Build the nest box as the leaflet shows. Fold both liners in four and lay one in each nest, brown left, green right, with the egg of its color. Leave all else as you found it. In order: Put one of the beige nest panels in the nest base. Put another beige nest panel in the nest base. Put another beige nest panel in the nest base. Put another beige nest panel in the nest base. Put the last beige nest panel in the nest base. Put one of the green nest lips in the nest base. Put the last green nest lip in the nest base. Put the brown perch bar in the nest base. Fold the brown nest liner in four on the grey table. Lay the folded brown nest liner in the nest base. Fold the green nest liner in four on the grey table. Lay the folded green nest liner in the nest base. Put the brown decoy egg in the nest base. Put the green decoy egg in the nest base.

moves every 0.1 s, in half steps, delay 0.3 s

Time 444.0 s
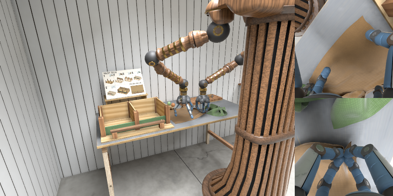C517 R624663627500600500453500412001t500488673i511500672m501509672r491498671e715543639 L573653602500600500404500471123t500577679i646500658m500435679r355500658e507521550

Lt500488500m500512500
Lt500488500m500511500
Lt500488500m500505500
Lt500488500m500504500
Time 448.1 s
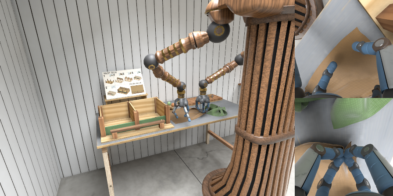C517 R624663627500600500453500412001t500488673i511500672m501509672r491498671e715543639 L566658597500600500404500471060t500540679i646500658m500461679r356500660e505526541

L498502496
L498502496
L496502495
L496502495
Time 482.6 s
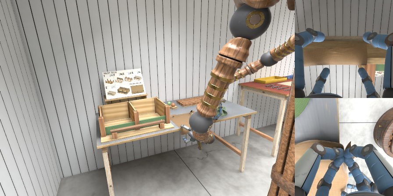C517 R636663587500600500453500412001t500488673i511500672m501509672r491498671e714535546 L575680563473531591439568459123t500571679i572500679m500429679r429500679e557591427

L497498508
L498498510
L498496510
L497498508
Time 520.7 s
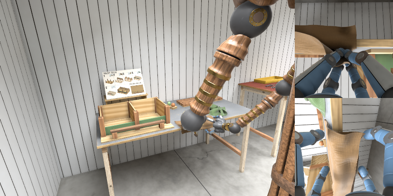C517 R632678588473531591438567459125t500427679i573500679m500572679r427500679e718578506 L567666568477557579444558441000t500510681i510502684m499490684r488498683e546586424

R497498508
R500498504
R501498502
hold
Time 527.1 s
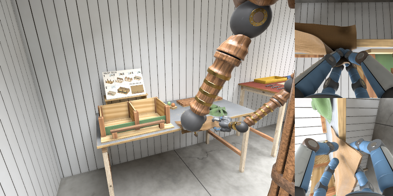C517 R642673582473531591438567459042t500469679i531500679m500531679r468500679e732576505 L567666568477557579444558441000t500510681i510502684m499490684r488498683e546586424

R508498492
R504498494
R502498495
hold
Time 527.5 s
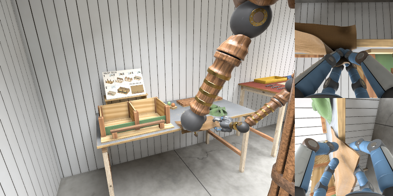C517 R643673580473531591438567459042t500469679i531500679m500531679r468500679e733576505 L567666568477557579444558441000t500510681i510502684m499490684r488498683e546586424

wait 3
Rt500503500i496500500m500496500r504500500
Rt500504500i495500500m500495500r506500500
Rt500504500m500495500
Rt500504500i495500500m500495500r506500499
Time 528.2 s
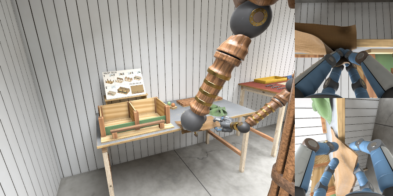C517 R643673580473531591438567459042t500469679i531500679m500531679r468500679e733576505 L567666568477557579444558441000t500510681i510502684m499490684r488498683e546586424

Rt500504500i495500500m500495500r506500500
Rt500504500i495500500m500495500r505500500
R502498499t500504500i495500500m500495500r505500500
Rt500504500i495500500m500494500r506500500
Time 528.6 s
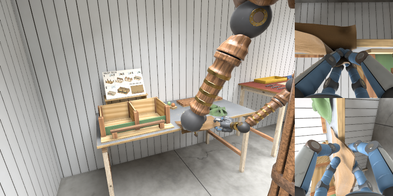C517 R643673580473531591438567459031t500474679i525500679m500525679r475500679e733576505 L567666568477557579444558441000t500510681i510502684m499490684r488498683e546586424

Rt500504500i495500500m500494500r506500500
Rt500504501i494500500m500494500r506500500
Rt500504500i494500499m500494499r506500499
Rt500505500i494500500m500494500r506500500
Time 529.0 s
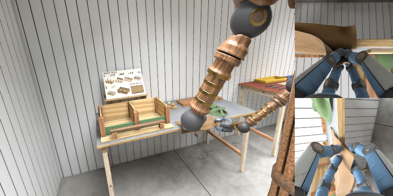C517 R643673580473531591438567459018t500480679i519500679m500518679r482500679e734576505 L567666568477557579444558441000t500510681i510502684m499490684r488498683e546586424

Rt500506500i494500500m500494500r506500500
Rt500506500i494500500m500493499r507501499
Rt500507499i492499499m499490500r510501500
Rt500503498i491499500m499491500r511501499
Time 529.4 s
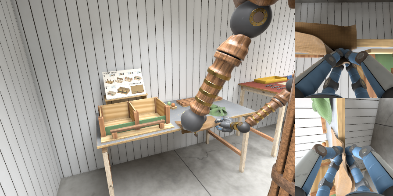C517 R643673580473531591438567459010t500484679i514500680m501514680r486499680e734576505 L567666568477557579444558441000t500510681i510502684m499490684r488498683e546586424

Rt500507497i491498496m499490495r513501496
Rt500519489i473498482m498471480r530502482
Rt500531480i458498465m498456464r546502465
Rt500535475i450497456m498448454r552502455
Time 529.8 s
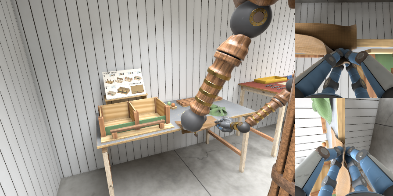C517 R643673580473531591438567459008t500485681i512502683m502513684r488498684e734576505 L567666568477557579444558441000t500510681i510502684m499490684r488498683e546586424

Ri451496457
Rm498448455
hold
hold
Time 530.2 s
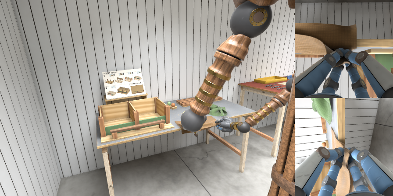C517 R643673580473531591438567459004t500490679i512505681m502513683r491498683e734576505 L567666568477557579444558441000t500510681i510502684m499490684r488498683e546586424

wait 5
L500498496
L501498493
L501500491
L502500490
L503500488
L503500488
L501500491
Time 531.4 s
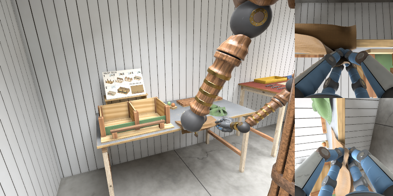C517 R643673580473531591438567459004t500490679i512505681m502513683r491498683e734576505 L567666567477557579444558441000t500510681i510502684m499490684r488498683e546586423

L500500494
L500500496
hold
hold
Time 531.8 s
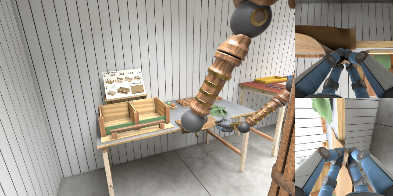C517 R643673580473531591438567459004t500490679i512505681m502513683r491498683e734576505 L568666565477557579444558441000t500510681i510502684m499490684r488498683e546586421

hold
Lt500468477i452498461m501550462r548502462
Lt500490490i476498481m501525481r523502481
Lt500514498i509498493m501491494r492502493
Lt500520499i523497498m501477496r478502498
Lt500521501i529496499m502473497r476502498
Lt500514500i519498500m501479500r483501501
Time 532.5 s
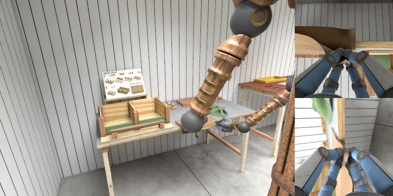C517 R643673580473531591438567459004t500490679i512505681m502513683r491498683e734576505 L568666565477557579444558441000t500510681i511503683m499490683r488498683e546586421

Lt500505500i505500499m500492500r495500500
Lt500501500i498500500m500500501
hold
Li498500500r501500500
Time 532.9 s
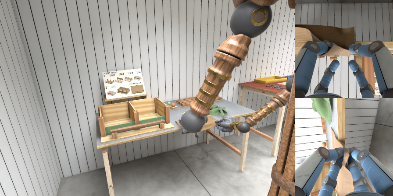C517 R643673580473531591438567459004t500490679i512505681m502513683r491498683e734576505 L568666565477557579444558441046t500532679i535499679m500467678r467500678e546586421

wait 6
L500498496t500505500i506500500m500494500r494500500
L502498495t500511500i511500500m500489500r489500500
L502498490t500511500i512500500m500488500r488500500
R499498498499500498500 L503498486
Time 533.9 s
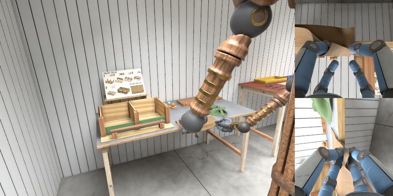C517 R643673580473531591438567459004t500490679i512505681m502513683r491498683e734576505 L568666565477557579444558441047t500533679i533500679m500467679r467500679e546586421

R499498498497500499500 L506498482t500503500
R499496498497500499500 L509498479
R502496499497500499500 L506498478
R502496499495500498500 L508496477498500501500
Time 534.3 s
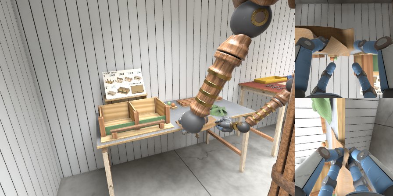C517 R643673580473532591439567458004t500490679i512505681m502513683r491498683e734576505 L568666563477557579444558441071t500545679i545500679m500455679r455500679e545586420

R500494500493500499500 L508488477494502500500
R500494500493500499500 L511482474489504500500
R501494502492500497500 L513476475486504502500
R501492502490500496500 L515470474484504503500
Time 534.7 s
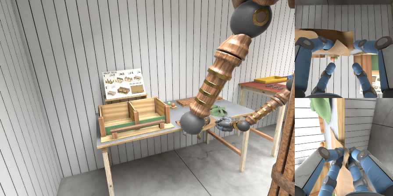C517 R643673580473535590439566456004t500490679i512505681m502513683r491498683e735575506 L570666558477558578444557441072t500546679i546500679m500454679r454500679e544586417

R501492502490500498500 L517468478481508501500
R500492500490500498500 L516470480480510504500
R500492500490500496500 L518474486479516507500
R500492500490500496500 L519476494479520507500
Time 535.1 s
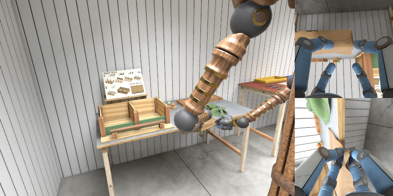C517 R643672581474542587441564452004t500490679i512505681m502513683r491498683e737572508 L573661552479566572441550437072t500546679i546500679m500454679r454500679e537582417

R498494501488500498500 L518476501478522509500
R499494503488500498500 L518478501478524509500
R501492502490500498500 L518480501478524509500
R500492500490500498500 L517478504478524509500
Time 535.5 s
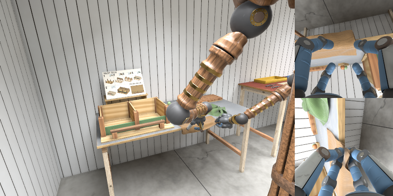C517 R643671581476549584442562447004t500490679i512505681m502513683r491498683e739570510 L577656550484576563431537438072t500546679i546500679m500454679r454500679e529576424

R500492500490500496500 L519478503478526509500
R500492500490498496500 L519478503480526509500
R500492500490500498500 L518480501481524510500
R500492500488500498500 L518480501479524511500
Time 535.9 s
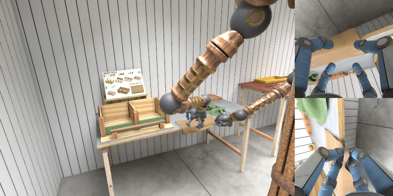C517 R643670581477557579444558442004t500490679i512505681m502513683r491498683e741566514 L582651550489585551416519449072t500546679i546500679m500454679r454500679e521566440

R500492500488500497500 L519480503478526509500
R499492503488500497500 L519480503480526509500
R499492503487500495500 L519484505481526506500
R501492502485500495500 L518488507483528505500
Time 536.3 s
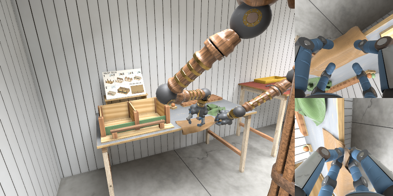C517 R643669581478563575445555437004t500490679i512505681m502513683r491498683e742563517 L585648551490591541408507462072t500546679i546500679m500454679r454500679e519560450

R499494503485500495500 L517492508484530503500
R499492503485500495500 L518492507486530502500
R498492501483500496500 L518494507487530501500
R499492503483500496500 L517494510486530502500
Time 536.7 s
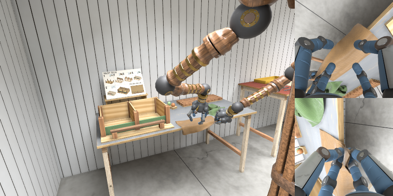C517 R643668582480572567447549431004t500490679i512505681m502513683r491498683e742557523 L590645552494596528401498485072t500546679i546500679m500454679r454500679e520550465

R499492503484500494500 L519494509485530500500
R499492503484500494500t500532476 L519494509487530499500
R498494501485500495500 L518494507487532501500e521470545
R501492502485500495500 L517494508486532502500
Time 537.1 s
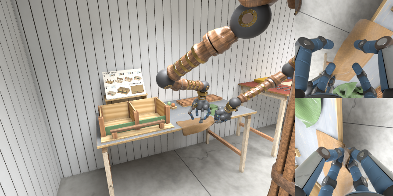C517 R643667583482579559448543426004t500490679i512505681m502513683r491498683e741553527 L594644554497598520400496506072t500546679i546500679m500454679r454500679e521545472

R500492500488500497500 L518494507486530502500
R498494501490500498500 L518494507487528501500
R500496500492500497500 L516496506487526501500
R500496500495500498500 L511496506489520500500
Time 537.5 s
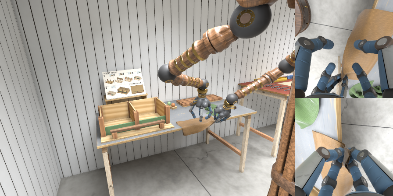C517 R643666583485585550449537422004t500490679i512505681m502513683r491498683e738547532 L598643556500600509404497530072t500546679i546500679m500454679r454500679e525538481

R499496498496500500500 L508496503494512500500
L504498498498506501500
L499498498
hold
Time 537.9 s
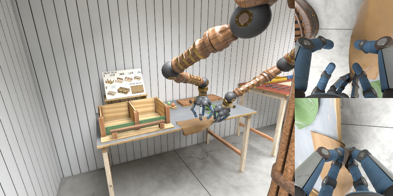C517 R642665583487588545450533420004t500490679i512505681m502513683r491498683e737544535 L601643558500600500411500547072t500546679i546500679m500454679r454500679e531535489

hold
hold
hold
hold
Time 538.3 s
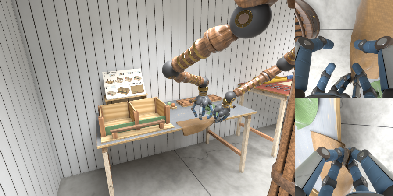C517 R642665583487588545450533420004t500490679i512505681m502513683r491498683e737544535 L601643558500600500412500547072t500546679i546500679m500454679r454500679e532535489

hold
R500498496
R501498493 B502500500
R502498490 B504500500
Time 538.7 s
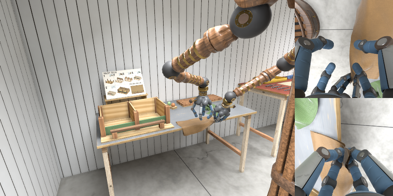C517 R642665583487588545450533420004t500490679i512505681m502513683r491498683e737544535 L601643558500600500412500547072t500546679i546500679m500454679r454500679e532535489

R502500490 B505500500
R503500488 B506500500
R504498483 B508500500
R505498481 B509500500
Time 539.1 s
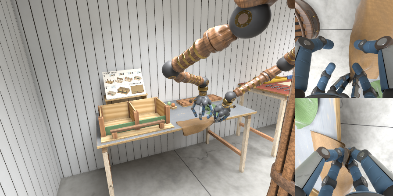C517 R643665583486588545450533420004t500490679i512505681m502513683r491498683e737544536 L601643559500600500412500547072t500546679i546500679m500454679r454500679e531535490

R507498480 B510500500
R508498477 B511500500
R507498475 B512500500
R508498473 B513500500
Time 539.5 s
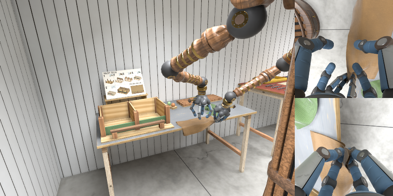C517 R643666583487588545450533420004t500490679i512505681m502513683r491498683e738545538 L600643562500600500412500547072t500546679i546500679m500454679r454500679e530535493

R510498472 B514500500
R509500470 B515500500
R508500468 B515500500
R508498468 B516500500
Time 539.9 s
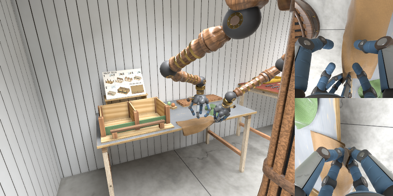C517 R643665583486588545450533420004t500490679i512505681m502513683r491498683e739546541 L598643567500600500412500547072t500546679i546500679m500454679r454500679e529535498

R509498466 B516500500
R509498466 B517500501
R510500467 B517500501
R510500467 B517500500
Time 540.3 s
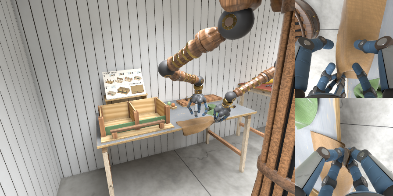C517 R643665583486588545450533420004t500490679i512505681m502513683r491498683e740547547 L596643575500600500412500547072t500546679i546500679m500454679r454500679e526535506

R508498466 B516500500
R509498466 B516500500
R510498467 B516500500
R509498470 B515500500
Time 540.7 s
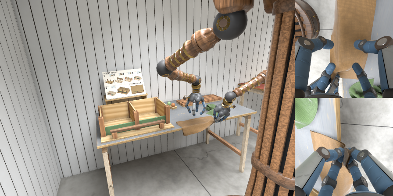C517 R642665583486588545450533420004t500490679i512505681m502513683r491498683e741548550 L594643581500600500412500547072t500546679i546500679m500454679r454500679e524535511

R509500470 B515500500
R509500470 B514500500
R509498475 B513500500
R506498474 B512500500
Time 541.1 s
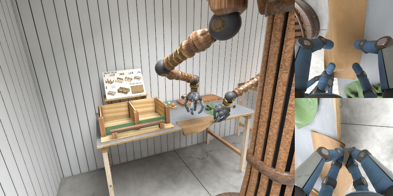C517 R642665583486588545450533420004t500490679i512505681m502513683r491498683e741549554 L591643587500600500412500547072t500546679i546500679m500454679r454500679e522535518

R506498474 B512500500
R506498478 B511500500
R506498482 B509500500
R504500483 B508500500
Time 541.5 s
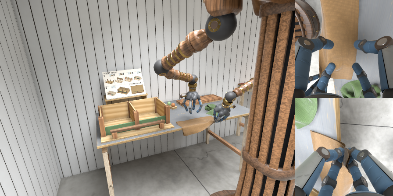C517 R642665583486588545450533420004t500490679i512505681m502513683r491498683e741550558 L590643593500600500412500547072t500546679i546500679m500454679r454500679e520535523

R504500483 B507500500
R503498488 B505500500
R501498493 B504500500
R500498494
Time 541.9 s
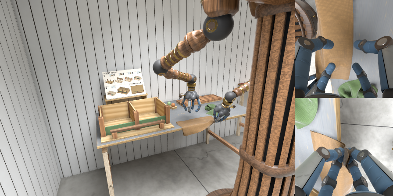C517 R642665583486588545450533420004t500490679i512505681m502513683r491498683e741551561 L588643597500600500412500547072t500546679i546500679m500454679r454500679e519535528

hold
hold
hold
L502498499
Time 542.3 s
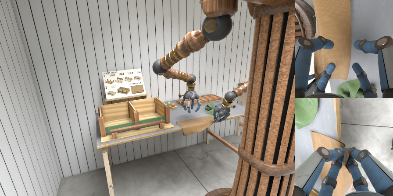C517 R642665583486588545450533420004t500490679i512505681m502513683r491498683e741551562 L588643598500600500412500547072t500546679i546500679m500454679r454500679e519535529

L507500501
L520502507
L533504512
L546506517
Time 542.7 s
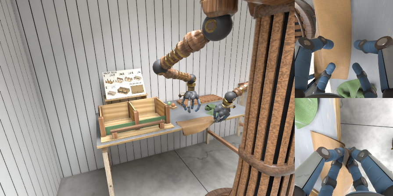C517 R642665583486588545450533420004t500490679i512505681m502513683r491498683e741551562 L589643598500600500412500547072t500546679i546500679m500454679r454500679e519535529

L552506521
L557506522
L558508523e561502531
L557508522
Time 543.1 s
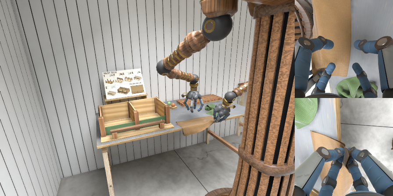C517 R642665583486588545450533420004t500490679i512505681m502513683r491498683e741551562 L597644601500600500412500547072t500546679i546500679m500454679r454500679e525536533

L552508519
L547512513
L541514511
L538516508
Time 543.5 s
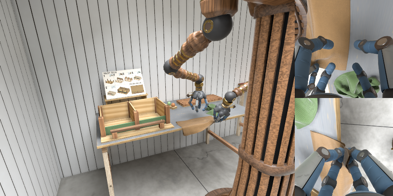C517 R642665583486588545450533420004t500490679i512505681m502513683r491498683e741551562 L609646607500600500412500547072t500546679i546500679m500454679r454500679e538537539

L537516506
L537516506
L537518506e550504511
L536518504
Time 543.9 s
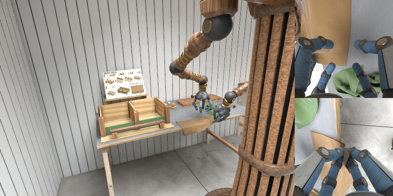C517 R642665583486588545450533420004t500490679i512505681m502513683r491498683e741551562 L619650610500600500412500547072t500546679i546500679m500454679r454500679e549539542

L535514505
L530512505
L523510503
L513506501
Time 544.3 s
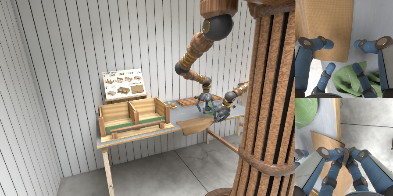C517 R642665583486588545450533420004t500490679i512505681m502513683r491498683e741551562 L627654611500600500412500547072t500546679i546500679m500454679r454500679e559541544

L506502498
hold
hold
L499498498
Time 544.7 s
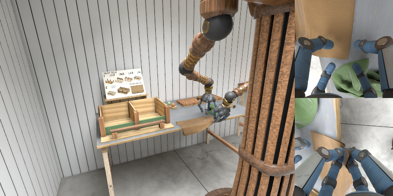C517 R642665583486588545450533420004t500490679i512505681m502513683r491498683e741551562 L632657613500600500412500547072t500546679i546500679m500454679r454500679e566542544

hold
hold
hold
L498500496
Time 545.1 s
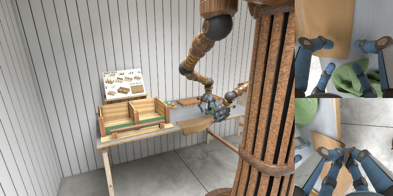C517 R642665583486588545450533420004t500490679i512505681m502513683r491498683e741551562 L632657613500600500412500547072t500546679i546500679m500454679r454500679e566542544

L498506496
L500512496500502500500
L502518495
L504522494
L502522495
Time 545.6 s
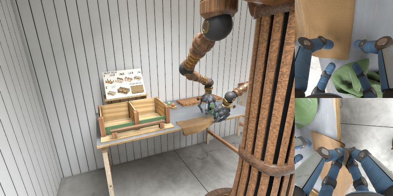C517 R642665583486588545450533420004t500490679i512505681m502513683r491498683e741551562 L632658613500600500412500547072t500546679i546500679m500454679r454500679e566542544

L500520496
L500518496
L502516495
L500512496
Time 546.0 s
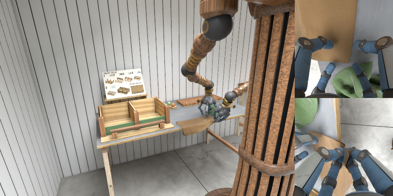C517 R642665583486588545450533420004t500490679i512505681m502513683r491498683e741551562 L633663612500600500412500548072t500546679i546500679m500454679r454500679e570545543

L498508496
hold
L499500498
hold
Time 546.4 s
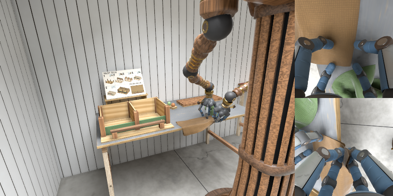C517 R642665583486588545450533420004t500490679i512505681m502513683r491498683e741551562 L633667612500600500412500548072t500546679i546500679m500454679r454500679e572546542

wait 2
L498498496
L498500496
hold
L498500496
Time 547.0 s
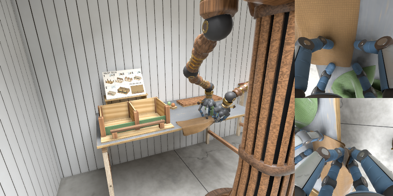C517 R642665583486588545450533420004t500490679i512505681m502513683r491498683e741551562 L633667612500600500412500548072t500546679i546500679m500454679r454500679e573547542

L498502496
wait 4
L499502498
hold
L498502496m499499500
